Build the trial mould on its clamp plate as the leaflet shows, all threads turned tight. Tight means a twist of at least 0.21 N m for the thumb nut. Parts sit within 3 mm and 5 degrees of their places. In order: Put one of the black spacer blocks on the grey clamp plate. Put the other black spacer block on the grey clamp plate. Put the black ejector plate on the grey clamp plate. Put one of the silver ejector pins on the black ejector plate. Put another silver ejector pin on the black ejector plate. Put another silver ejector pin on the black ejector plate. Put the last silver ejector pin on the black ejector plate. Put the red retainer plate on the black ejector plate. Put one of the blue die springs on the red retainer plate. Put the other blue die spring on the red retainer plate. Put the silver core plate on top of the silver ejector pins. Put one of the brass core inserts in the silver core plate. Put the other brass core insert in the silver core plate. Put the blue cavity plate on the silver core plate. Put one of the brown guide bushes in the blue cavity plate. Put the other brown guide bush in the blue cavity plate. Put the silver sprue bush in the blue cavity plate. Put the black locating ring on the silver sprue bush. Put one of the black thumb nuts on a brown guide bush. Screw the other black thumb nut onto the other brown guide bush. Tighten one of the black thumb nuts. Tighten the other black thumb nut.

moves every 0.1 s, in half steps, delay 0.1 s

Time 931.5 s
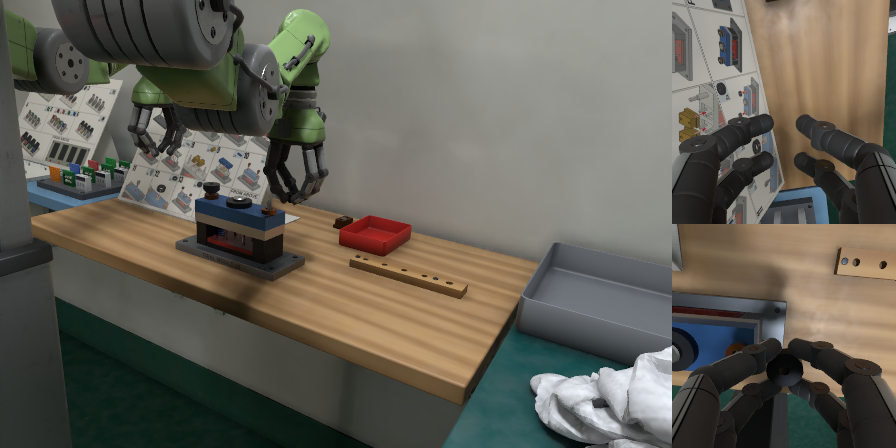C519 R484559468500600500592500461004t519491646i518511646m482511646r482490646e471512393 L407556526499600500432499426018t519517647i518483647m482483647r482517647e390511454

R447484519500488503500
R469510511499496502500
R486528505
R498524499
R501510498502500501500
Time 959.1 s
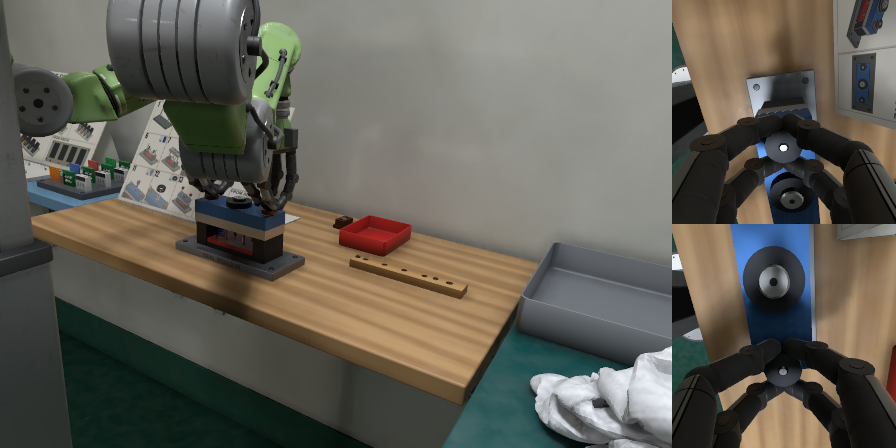C519 R474565472500600499565500576001t519490645i518508646m482506646r482494647e470526399 L444565490500600500572500569000t520505645i518491646m482494645r482507645e391524439

R497496498500580500500 L500496500500580500500
R498496499500536500500 L500496500500536500500
hold
Rt499503499i500489495m500490495r500512494 L500496500501500498500
Rm500490496r500512495
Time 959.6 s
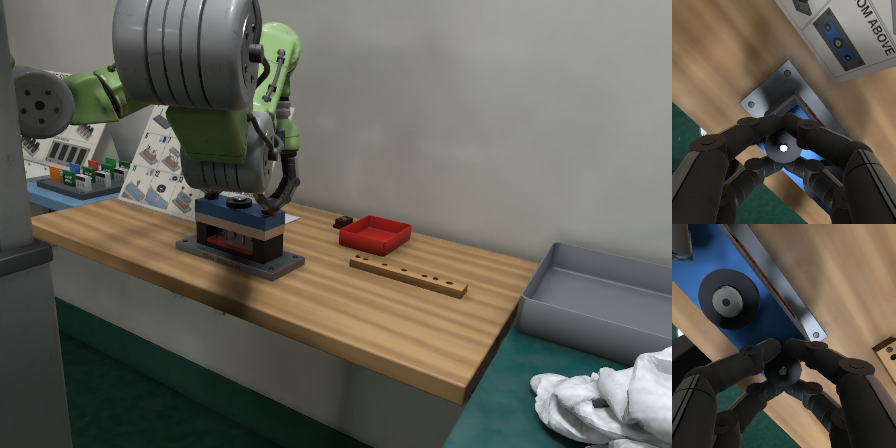C519 R475565472500600500592500539001t519490645i518508646m482506646r482494647e470530400 L444566489499600500595501530000t520505645i518491646m482494645r482507645e391525439

hold
Ri500488495m500489495r500513494 Lt499492496m500512494r500489495
Rt499502499i500492496m500493496r500509495 Lt499496497i500511495m500508496r500493496
Rt499497501i500501499m500502499r500499498 Lt499505500i500501499m500498500r500502500
Rt499493501i500509500m500510500r500490499 Lt499512501i500493500m500490501r500510501
Rt500492502i500510500m500512501r500489500 Lt499513502i500491501m500488502r500511502
Rt500493501i500510500m500512501r500489500 Lt498512501i500491501m500488501r500511502
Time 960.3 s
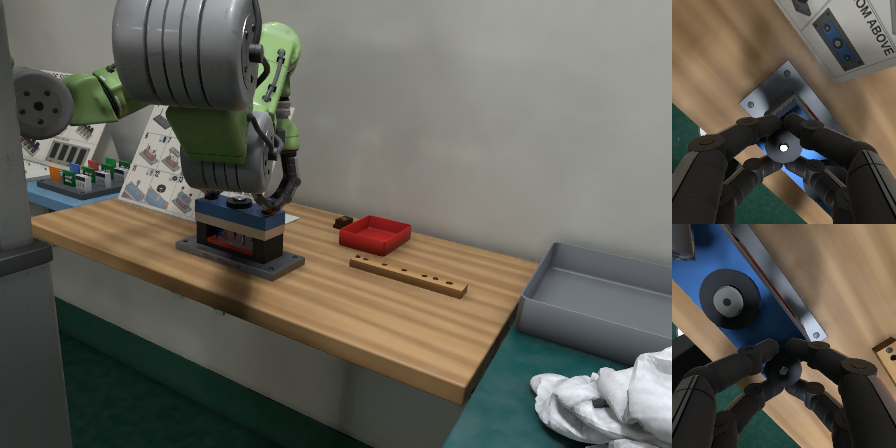C519 R474565472500600500592500539007t519487646i518510646m482509646r482491646e470530400 L444565490500600500595500530004t520509645i518489646m482491646r482509645e391525439

R500500497500498500500r500492500 L498498499500496500500t499505500i500493500m500491500
R500500497500464500500t500499500i500502500m500502500r500497500 L498500499500462500500t499501500i500498500m500496500r500502500
R500500497500420500500t500501500i500499500m500499500r500500501 L500500497500418500500i500501500m500501500
R500500497500392500500r500502500 L498500496500392500500t500499500r500499500
R500500497500384500500r500502500 L498498496500386500500t500499500r500499500
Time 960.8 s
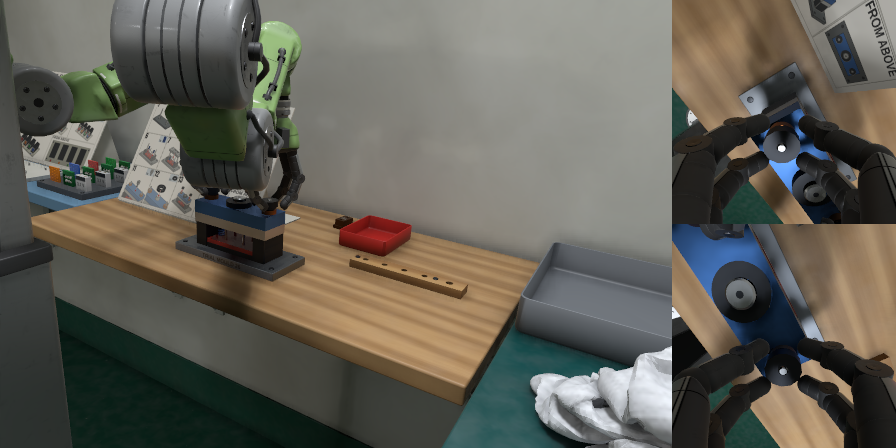C519 R474565472499600500579500561022t519481647i518519646m482519647r482480646e470529399 L444565490500600500584500554023t518519647i518481647m482480647r482519647e391523438

R500498497500384500500e499474494 L500498497500384500500e498488499
R498498499500384500500 L501498498500384500500
R498500499500384500500 L501498498500384500500
R501502498500384500500 L498502499500384500500
R500498497500384500500 L498498499500384500500e498492499
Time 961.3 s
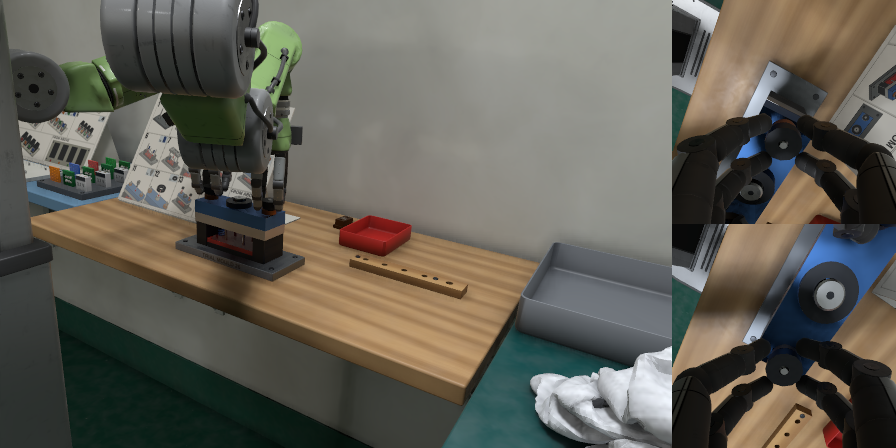C519 R474565472500600499488501599020t519482647i518518646m482518647r482482646e470523398 L444565490499600500497500600020t518518647i518482647m482482647r482518647e390518438

R498498499500384500500 L498498499500384500500
R498498499500384500500 L500498497500384500500e500502500
R500500497500384500500 L500500497500384500500
R500498497502384501500 L500498500500384500500e500504500
R498498499502384501500e501492496 L498500499500384500500e500504500
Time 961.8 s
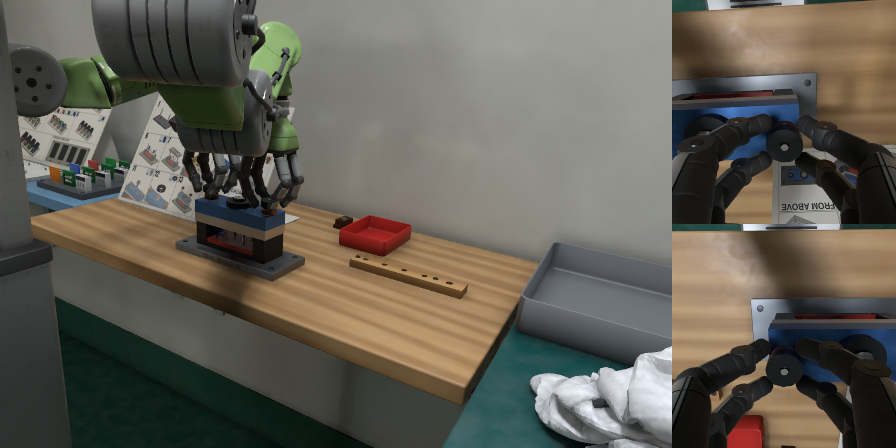C519 R474565472501600499409501541020t519482647i518518646m482518647r482482646e470518397 L444565490500600499413500549020t518518647i518482647m482482647r482518647e390516438

R498498499500386500500e500502500 L500498497500384500500e500502500
R500500497501386498500e500506503 L500498497500384500500e498500499
R500500497500384500500e500506497 L498498499500384500500e498500499
R500498497500384500500e500504500 L498498499500384500500e498500499
R500498500500384500500 L498498499500384500500e500504500
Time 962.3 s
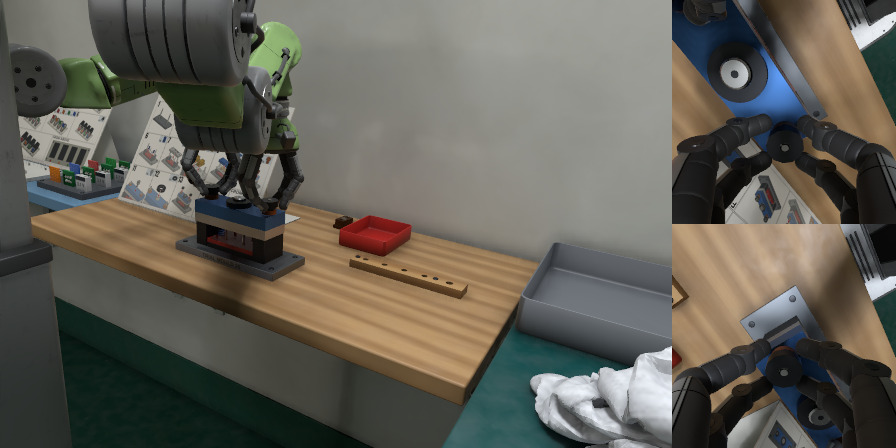C519 R474565471500600500418500443020t519482647i518518646m482518647r482482646e470517396 L444565490500600499413500451020t518518647i518482647m482482647r482518647e390517437

R500498500500384500500 L500500497502384501500
R500498497500384500500e500492497 L501500498502384501500e500498500
R500500497502384501500 L500500497500384500500e500504500
R500498497502384501500e500502497 L498498499501384498500e500506500
R498498499500384500500e500504500 L498498499501384498500e498498499
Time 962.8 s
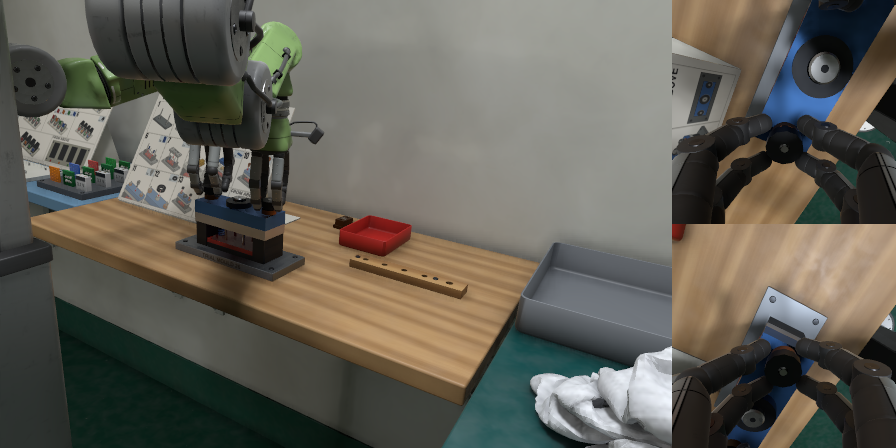C519 R474565472500600500506500400020t519482647i518518646m482518647r482482646e470516396 L444565490500600500497500400020t518518647i518482647m482482647r482518647e390517437

R498500499501384498500 L500500497500384500500e500502500
R500498500500384500500e500502500 L500498497500384500500
R500500497500386500500e502508501 L500498497500388500500e500492500
R500500497500392500500 L498498499500392500500
R500498497500420500500e500496500 L498498499500420500500e498476499
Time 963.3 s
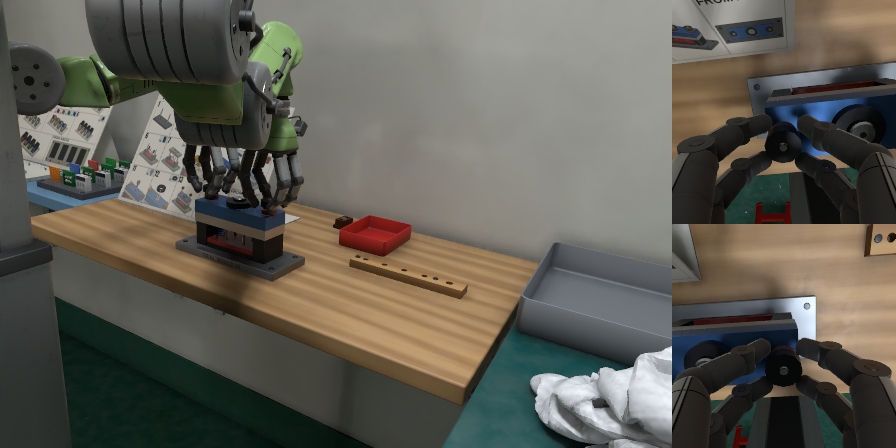C519 R474565472500600500588500453020t519482647i518518646m482518647r482482646e470516396 L444565490500600500584500445020t518518647i518482647m482482647r482518647e389516437

R498498499500460500500 L498498499500460500500
hold
hold
Rm500499500 Li500501500r500499500
Rt500505500i500495500m500494500r500505500 L500500497t500495500i500505500m500505500r500495500
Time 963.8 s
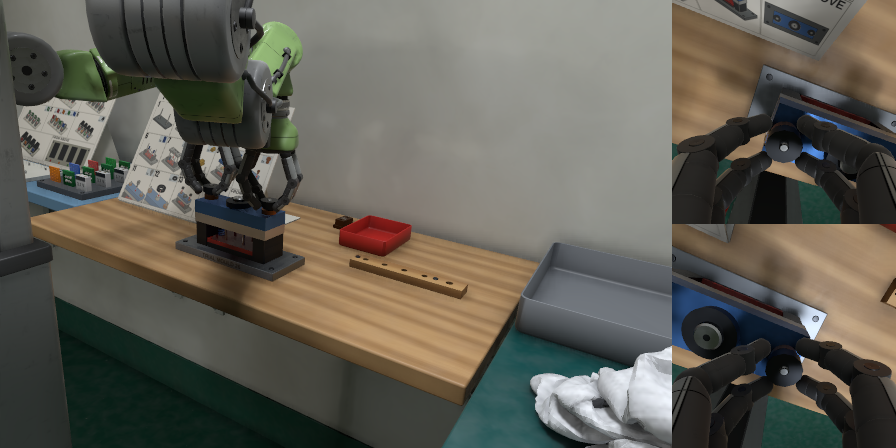C519 R474565472500600500599500488020t519482647i518518646m482518647r482482646e470516396 L444565490500600500598500479020t518518647i518482647m482482647r482518647e389513437

hold
Rt500505500m500494500 L500500497t500495500i500505500m500505500r500495500
Rt500505500i500495500m500494500r500505500 Lt500495500i500505500m500505500r500495500
Rt500501500i500495500m500499499r500505500 L501500498t500495500i500505500m500505500r500495500
Rr500505500 Lt500495500i500500499m500505500r500499500
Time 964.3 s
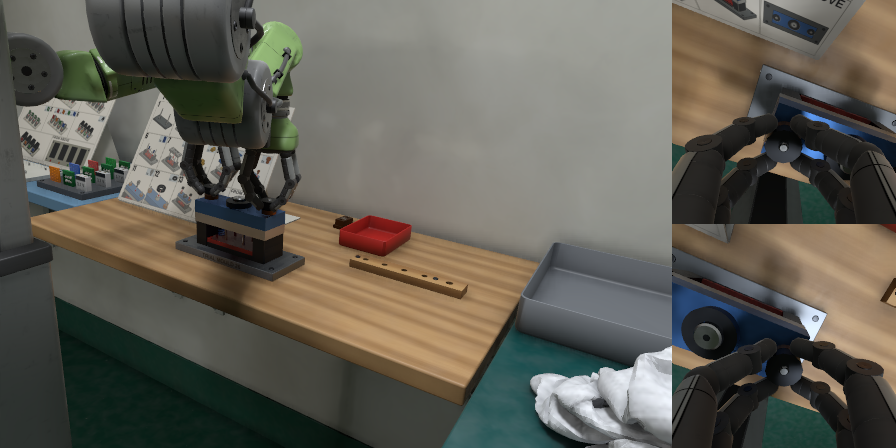C519 R474565472500600500599500488009t519487647i518513647m482513648r482488647e470516396 L444565490500600500598500478009t518512647i518487647m482487647r482513647e389513437

R500500500t500502499i500499499m500496498r500501499 Lt500498499i500505498m500505498r500495498
Rt500507498i500494497m500490497r500506497 Lt500495497i500512495m500511495r500490495
Rt500510496i500488495m500484495r500511495 L500502497t500492495i500517493m500516492r500484493
R500500500502508501500t500511495i500487494m500484493r500513494 L500500497500506500500t500491496i500517493
R498500499502546501500t500507497i500491496m500487495r500510496e500502500 L500500497500544500500e502520501
R498498499500586500500t499505498i500491496m500487494r500511495 L501500498500588500500t500493497i500515494
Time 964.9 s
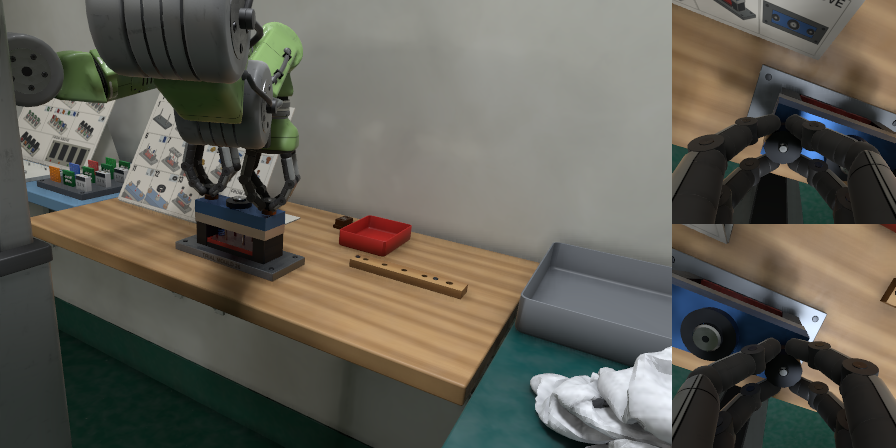C519 R474565472500600500599500486000t519492645i518508645m482511647r482490646e470516396 L444566490500600500597500477003t519508645i518489646m482490646r482511646e389513437

R498498499500610500500t499505498i500490496m500487494r500511495 L501498498501612498500t499493497i500514494m500513494r500486494
R498498499500616500500t499507497i500489495m500486494r500513494 L501498498500616500500
R498498499500618500500 L501498498500618500500
R500498500500618500500m500486494 L501498498500618500500
R500498500500616500500 L501496498500618500500
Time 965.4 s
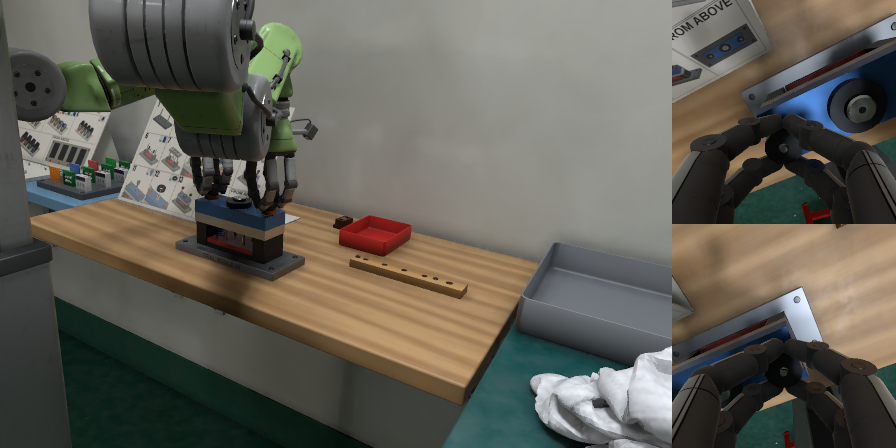C519 R474566472500600500550500414000t519493645i518508645m482508646r482492645e470520396 L444566490500600500543500410000t519506645i518491646m482492645r482508645e390519437

R500498500500616500500 L501496498500618500500
R500498500500616500500 L501498498500616500500
R500496500500616500500 L501498498500616500500
R500496500500616500500e501504506 L501496498500616500500
R500498500500616500500 L501496498500618500500e505502504
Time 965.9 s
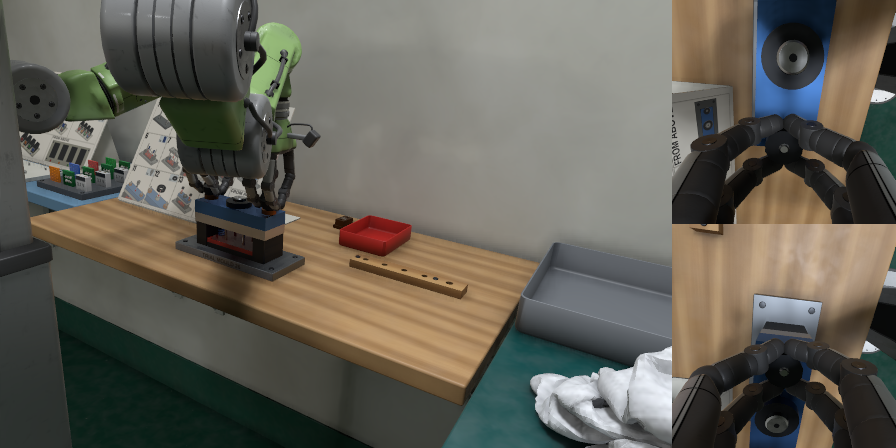C519 R474566472500600500452500412000t519493645i518508645m482508646r482492645e470525398 L444566490500600500445500417000t519506645i518492646m482493645r482508645e390523438

R500496500500616500500e500494503 L501498498500616500500
R500496500500616500500 L501496498500616500500e503494502
R500498500500616500500e500494503 L501496498500616500500
R500496500500616500500e499494502 L501496498500616500500e502496501
R500496500500616500500e499494502 L501496498500616500500e500494500
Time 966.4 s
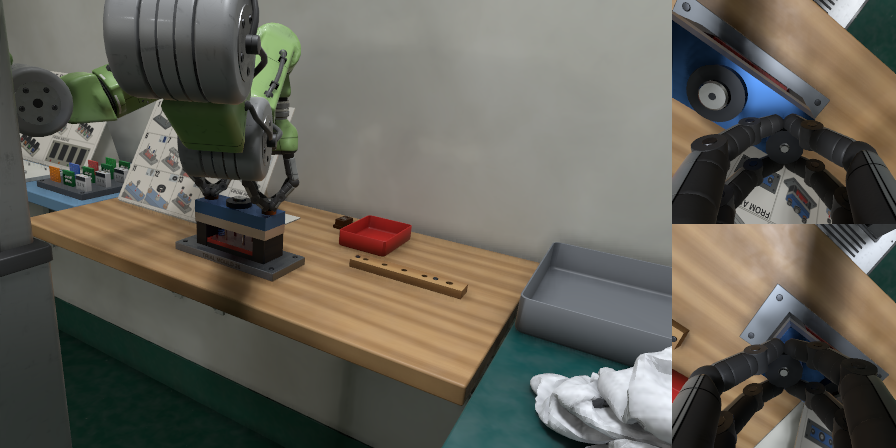C519 R474566472500600500400500496000t519493645i518508645m482508646r482492645e470525398 L444566490500600499400500505000t520507645i518492646m482493645r482508646e391524439

R501496498500616500500e500496503 L501496498500616500500
R501496498500616500500e499498502 L501496498500616500500e500500500
R501496498500616500500e500500503 L501496498501616498500e498494499
R501496498500618500500e499498502 L501496498501616498500
R500496497501618498500e500498500 L501496498503616500500e500502500
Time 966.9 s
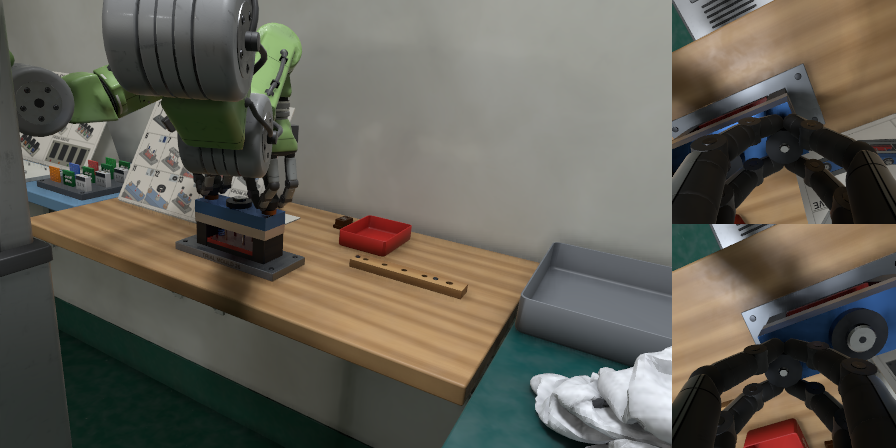C519 R474566472500600499444500583000t519493645i518508645m482507646r482492645e470525398 L444566490500600499452501588000t520506645i518492646m482493645r482508645e391523439

R498496499500616500500e500496500 L501496498502618501500
R498496499500616500500 L501496498500618500500e500494500
R500496497500616500500 L501496498500616500500
R500496497500616500500e500510503 L501496498500616500500e500498500
R500496497500616500500 L501496498501616498500e500496500
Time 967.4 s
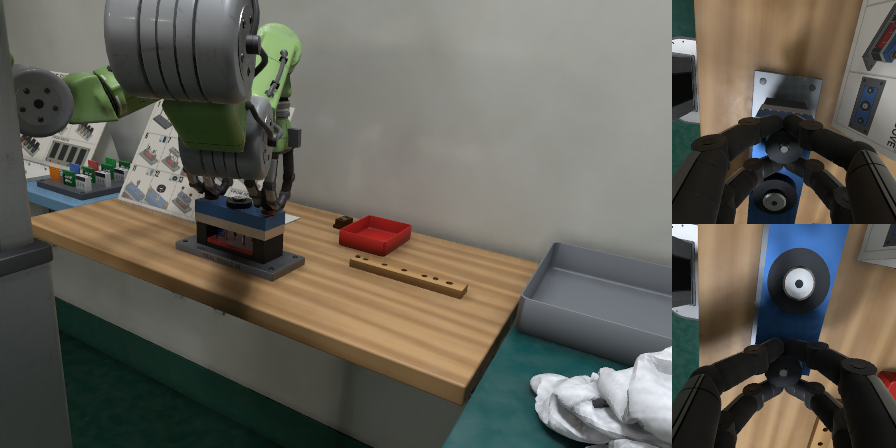C519 R474566472500600499543501590000t519493645i518507645m482507646r482492645e470526399 L444566490499600500551501586000t520506645i518491646m482493645r482507645e391524439

R498496499500608500500 L501496498500608497500
R498496499500572500500 L501496498500572500500
L501496498500530500500
hold
hold
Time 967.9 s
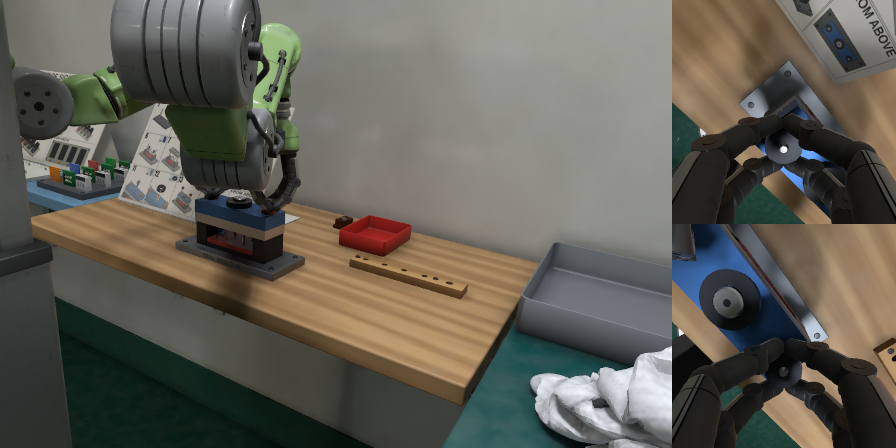C519 R474566472499600499592501539000t519493645i518507645m482507646r482492645e470529399 L444566490499600500595501530000t520506645i518491646m482493645r482507645e391525439

Ri500489495 Lt499493497m500512495
Rt499502499i500494497m500492496r500507497 Lt499498499i500509496m500507497r500493497
Rt499495501i500503500m500503499r500498500 Lt499506501i500499499m500497500r500503500
Rt499490502i500510502m500510501r500491501 Lt499511501i500492500m500490501r500510501
Rt499489502i500511502m500511501r500490501 Lt499512501i500491500m500489501r500511501
R498498499500492500500t499490501i500510501m500510501r500490501 L498498499500492500500t499510501i500491501m500489501r500511501
R500500497500454500500t500495500i500505500m500507500 L498500499500454500500t499504501i500493501r500505501
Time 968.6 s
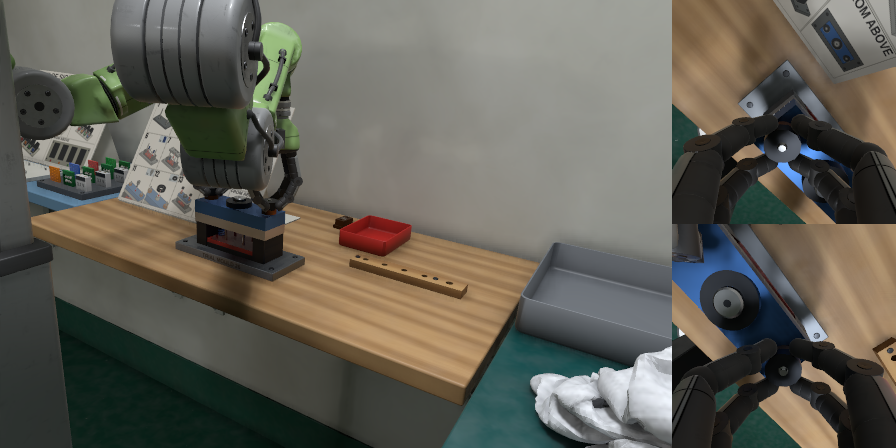C519 R474565472499600500592501539013t519485646i518514646m482514646r482485646e471529400 L445565490500600500595500530014t519515646i518485646m482486646r482514646e391525439

R500500497500412500500t500499500i500501500m500501500r500499500 L498500499500412500500t499500500i500497500m500498500r500501500
R500500497500388500500t500501500 L500498497500388500500t500499500i500501500m500501500
R500500497500384500500t500502500m500498500r500502500 L498498496500384500500m500502500
R500500497500384500500 L500500497500384500500
R500498497502384501500 L498500499500384500500t500499500
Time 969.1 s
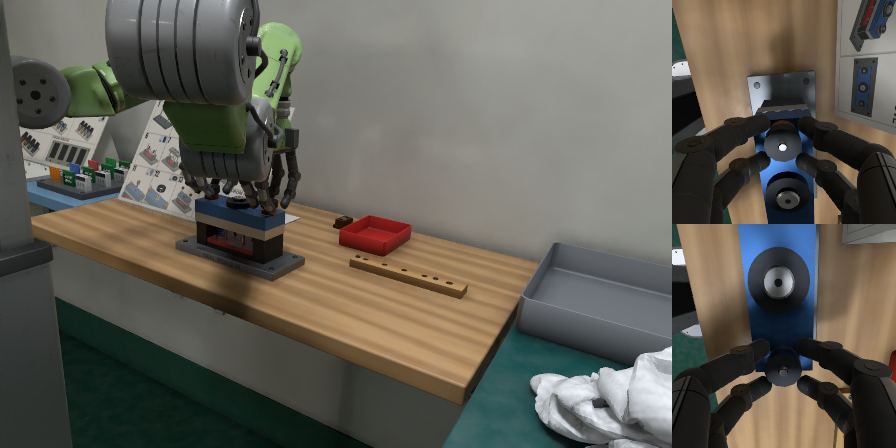C519 R474565472500600499544501590021t518481647i518519647m482519647r482481647e470526399 L445565490500600500552500585022t518519647i518481647m482481646r482519647e390520438

R498498499502384501500 L498498499500384500500
R498500499500384500500 L498498499502384501500e498492499
R498500499501384498500 L500498497502384501500e500502500
R500500497500384500500e499488494 L501500498500384500500e502502501
R500498497500384500500e500500500 L498500499500384500500e500502500
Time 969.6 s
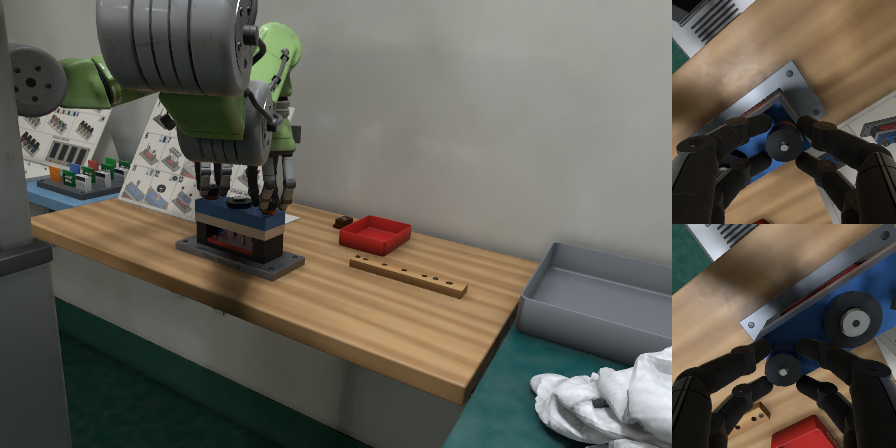C519 R474565472500600499446501584020t518482647i518518647m482518646r482482647e470520397 L444565490499600500454500589020t518518647i518482647m482482646r482519647e390517438

R501498498500384500500 L498500499500384500500
R500498500500384500500 L498498499500384500500e500500500
R498498499500384500500e500488500 L500498497501384498500e500504500
R500498497500384500500 L500498497501384498500
R500498497500384500500 L500498497500384500500e500500500
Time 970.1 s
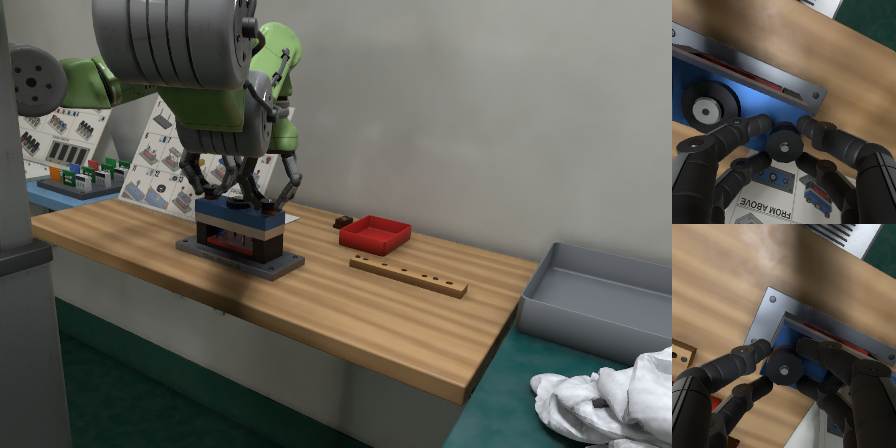C519 R474565472501600499400500496020t518482647i518518647m482518646r482482647e470518397 L444566490500600500400500506020t518518647i518482647m482482646r482519647e390517437

R500500497500384500500 L498498499500384500500e502508501
R498500499502384501500e499490494 L500498500500384500500e502510501
R498500499502384501500e500504497 L500500500500384500500
R498498499500384500500e500510500 L500500497500384500500e498496499
R500498497501384498500 L500498497501384498500e497502498
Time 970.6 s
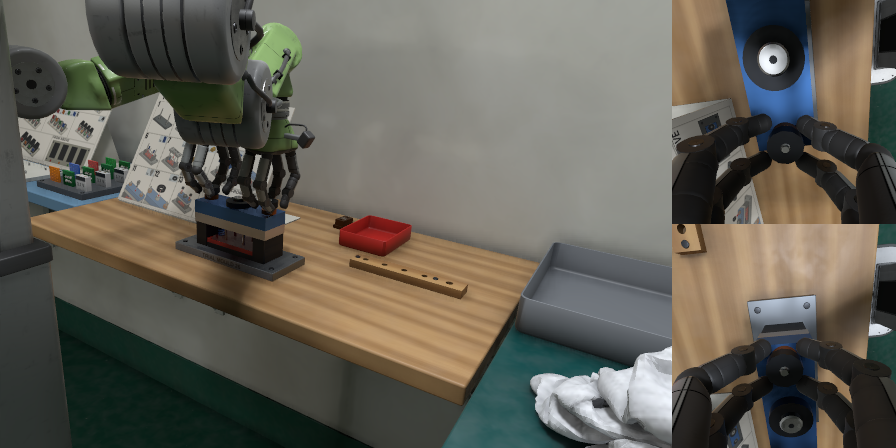C519 R474566472500600500451500413020t518482647i518518647m482518646r482482647e470516396 L445566490500600500443500418020t518518647i518482647m482482646r482519647e390517438

R500498497500384500500e500500497 L500498497501384498500e498504499
R500498497500384500500e502504501 L498498499500384500500e500498500
R498498499500384500500 L497500498500384500500e500502500
R500498500500384500500e501494498 L498498499500384500500e498504499
R501500498502386501500e500500500 L501498498500384500500e500504500
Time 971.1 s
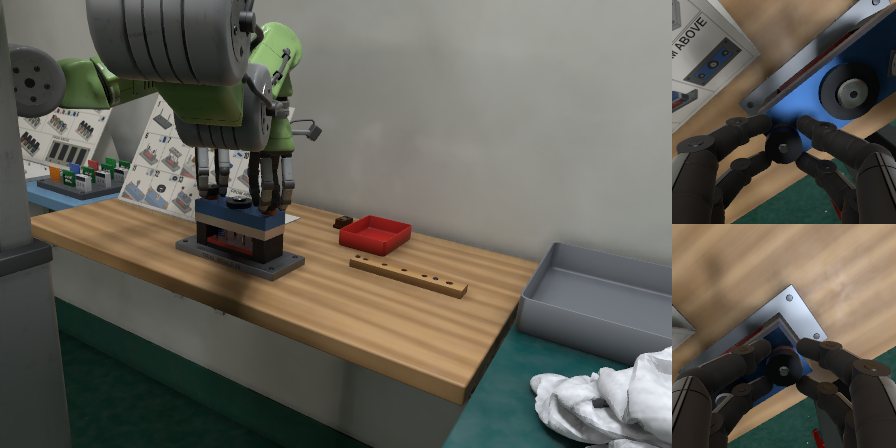C519 R474565472500600500550500413020t518482647i518518647m482518646r482482647e470516396 L444566490500600500541500409020t518518647i518482647m482482646r482519647e389517437

R500500497502392501500 L500500497500392500500
R500498497500398500500e500502500 L500498497500398500500
R498498499500426500500 L498498499500426500500
R498500499500464500500 L498498499502464501500
Re500500500 Le498484499
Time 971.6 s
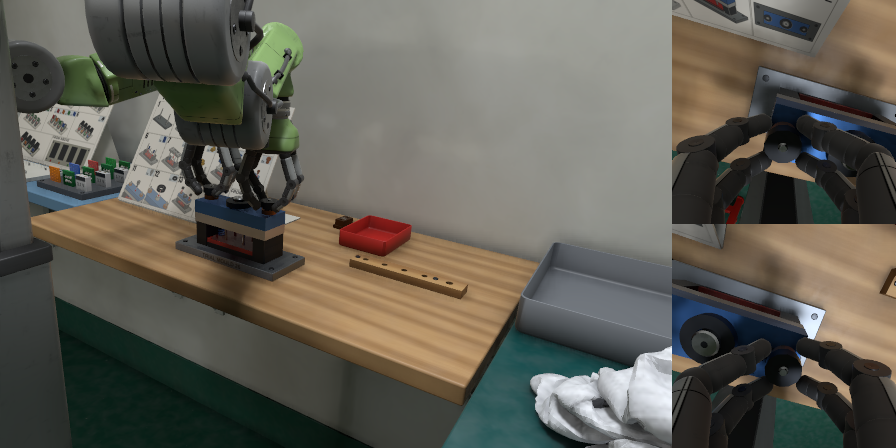C519 R474565472499600500599501484020t518482647i518518647m482518646r482482647e470516396 L444565490500600500597500475020t518518647i518482647m482482646r482519647e389515437

hold
hold
hold
R500498497
Rt500503500i500496500m500497500r500504500 Lt500497500i500503500m500503500r500497500
Rt500505500i500495500m500495500r500505500 Lt500495500i500505500m500505500r500495500
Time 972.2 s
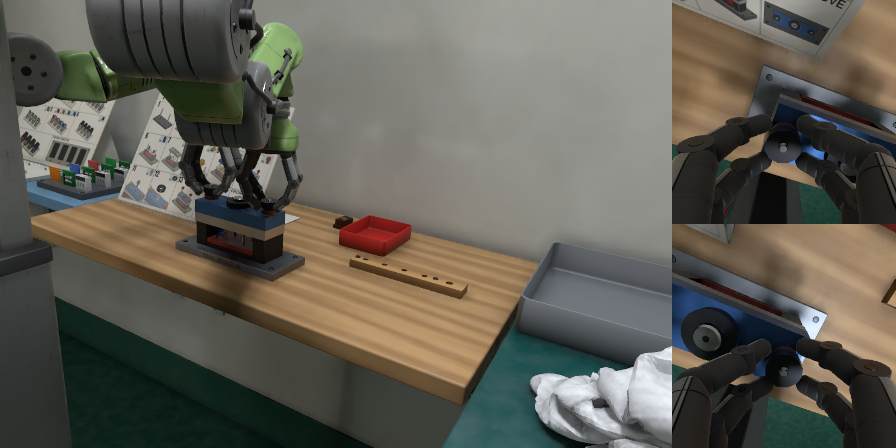C519 R474565472499600500599501488020t518482647i518518647m482518646r482482647e470516396 L444566490500600501598501479020t518518647i518482647m482482646r482519647e389513437

Rt500505500i500495500r500505500 L500500497t500495500i500505500
Rt500505500i500495500m500495500r500505500 Lt500495500i500505500m500505500r500495500
Rt500505500i500495500m500495500r500505500 Lt500495500i500505500m500505500r500495500
Rt500501500i500495500m500495500r500506500 Lt500495500i500501500m500505500r500495500
R500500497t500501499i500499499m500499499r500502499 Lt500499499i500502499m500501499r500499499
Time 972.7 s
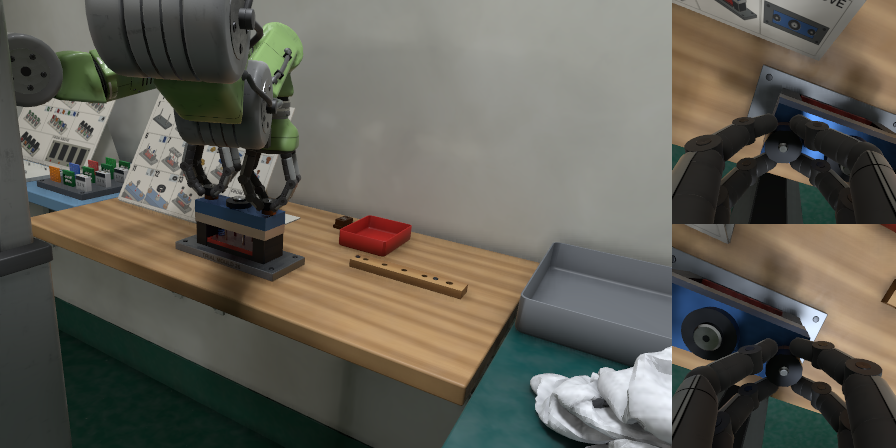C519 R474565472499600500599501488008t518488647i518512647m482513647r482487647e470516396 L444566490500600501598501479009t518511647i518487647m482487647r482513647e389513437

Rt500508496i500490495m500490495r500511495 Lt500493496i500512495m500510495r500490495
Rt500514494i500482491m500482491r500519490 Lt500488493i500521490m500519491r500482491
Rt500516493i500479490m500479490r500521489 Li500519491m500517492r500483492
R500498497500510500500 L500498497498510499500t500490495i500517492m500515493r500484493
R500498497500548500500i500480490r500521490e500498500 L500498497498548499500i500516493e503520502
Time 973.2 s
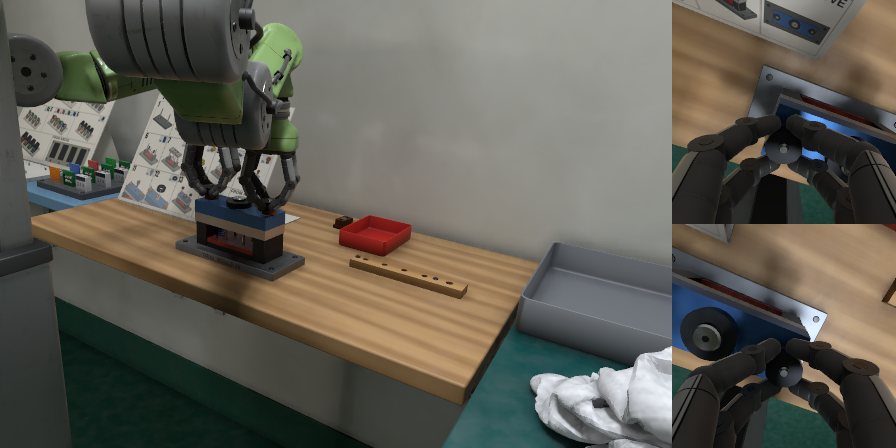C519 R474566472499600500599501488002t519491646i518509646m482510646r482490646e470516396 L444566490499600501598501479003t519509645i518489646m482490645r482511646e389513437

R498498499500588500500t499511494i500480489m500479489r500522489 L500498497500588500500t499491496
R498496499501608498500i500480489r500521489 L501498498501608498500t499490496i500517492m500514493r500484493
R498498499500612500500 L501496498500612500500t499489495i500519490m500517491r500483491
R500498497500612500500 L501496498500612500500t499487494i500521489m500519490r500480490
R501496498500612500500 L501496498500612500500i500522489
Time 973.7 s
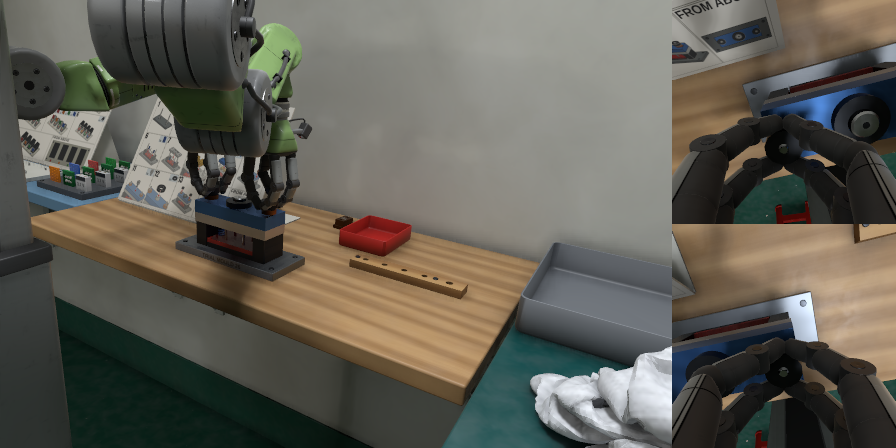C519 R474566472500600500567500426000t520495644i518507645m482507644r482493645e470519396 L444566490500600500560500420000t520506644i518491645m482493644r482507645e389518437

R500496500500612500500 L501496498500612500500m500519490
R500496500500612500500t498511494i500479489m500481490r500522488 L501496498500612500500
R501496498500612500500 L502496497500612500500
R500496500501612498500 L502496497500612500500
R500496500501612498500 L502496497500612500500
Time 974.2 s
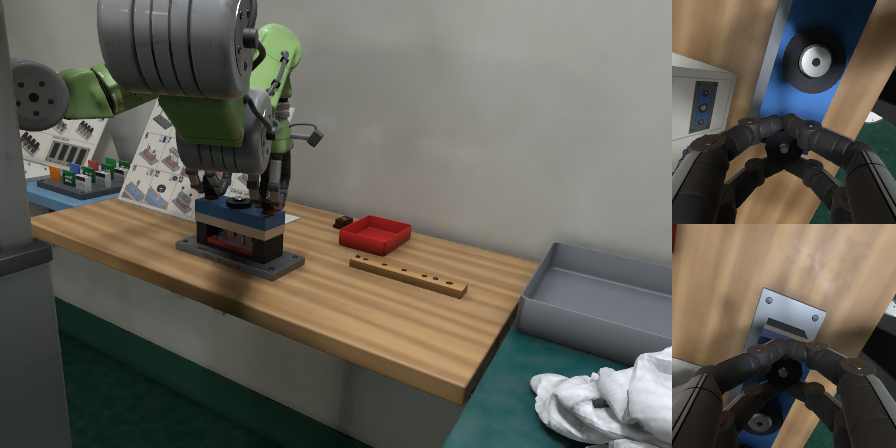C519 R474566471500600500475500403000t520496644i518506645m482506644r482493645e470524397 L444566490500600500466500406000t520505644i518492645m482495644r482506644e390522438

R501496498500612500500e501500506 L501496496500614500500
R501496498500614500500 L501496496500614500500e503500502
R501496498500612500500e500492503 L501496496500612500500
R501496498500612500500 L501496496500612500500e502492501
R501496498500612500500e500494503 L501496496500612500500
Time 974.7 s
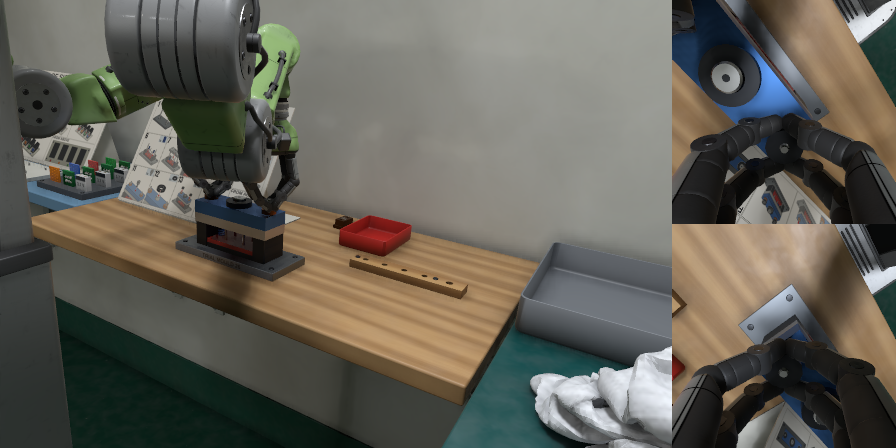C519 R474566472501600500405500468000t520496644i518506645m482506644r482493645e470526398 L444566490500600500403500477000t520505644i518492645m482495644r482506644e391525438

R501496498500614500500e500494503 L501496496502612501500e502498501
R501496498500612500500 L500496497502612501500
R501496498500612500500e500498503 L500496497500612500500e502494501
R501496498500612500500e502496501 L500496497500612500500
R501496498500614500500e500494500 L500496497500612500500e500494500
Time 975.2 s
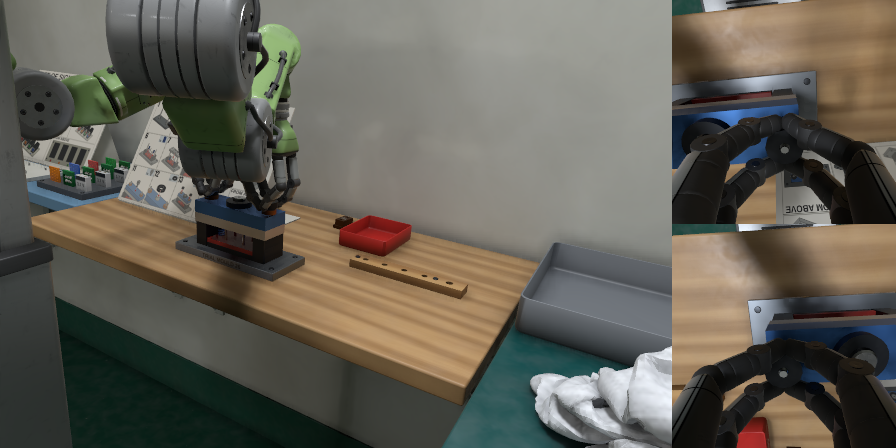C519 R474566472500600499422500562000t520496644i518506645m482506644r482493645e470526398 L444566490500600499428500569000t520505644i518492645m482496644r482506645e391525439

R501496496500604500500 L500494497502604501500t498490495i500519491m500514493r500484492
R500496497500564500500 L498496499500564500500t498492496i500517492m500512494r500486493
R500496497500526500500 L498496499501524498500t498490495i500520490m500514492r500483491
Lt498489495i500523489m500516491r500480490
Lt498488494i500524488m500517490r500479489
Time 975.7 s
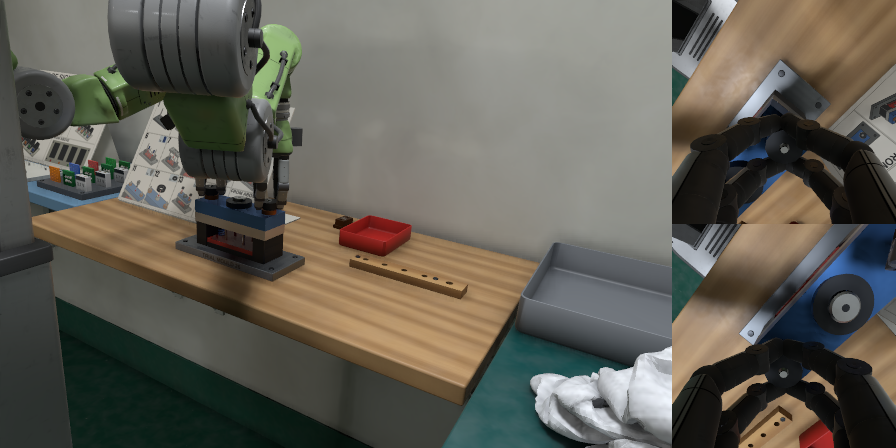C519 R474566472500600499478501597000t520495644i518504645m482507645r482496644e470526398 L444566490500600499487501599000t521503644i518491646m482497644r482507645e391525439

R500496497500498500500t499512494i500482490r500518490 Lm500517490
R500496497500484500500t499505497i500491494m500489494r500509494 Li500524487m500518490r500479489
R500496497500474500500t499493501i500506500m500503500r500495500
R500496497501480498500t499486502i500515502m500512502r500486502
Rt499484503i500515502m500514502r500485502
